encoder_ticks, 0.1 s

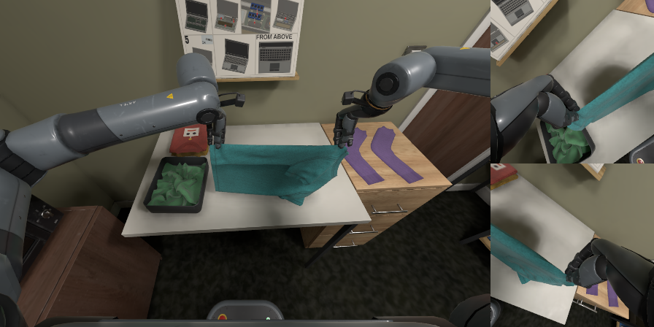R joints 110 90 -115 100 -80 57 -151, 539 -286 270, -27 1 -96, 96 -3 -27, 0, tips 16 43 124, 24 51 124, 6 51 126, -13 48 121. L joints 69 56 -59 117 68 -89 70, 546 79 264, -28 2 -96, -96 5 28, 0, tips 14 -38 123, 24 -49 124, 6 -50 126, -13 -47 121. Torso joints 739. Base. Head 0 49. Camera 128 0 642, 66 0 -75, 0 -100 0
3302,3074,745,3190,1143,2702,331,0,16,43,124,24,51,124,6,51,126,-13,48,121,2829,2686,1379,3379,2820,1034,2841,0,14,-38,123,24,-49,124,6,-50,126,-13,-47,121,739,0,0,2048,2048,2602

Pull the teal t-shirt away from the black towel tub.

3281,3051,745,3166,1139,2672,330,0,22,79,104,22,32,114,6,37,118,-13,48,121,2821,2676,1366,3358,2794,1060,2833,0,21,-73,106,22,-27,114,6,-36,118,-12,-47,121,739,0,0,2048,2049,2602
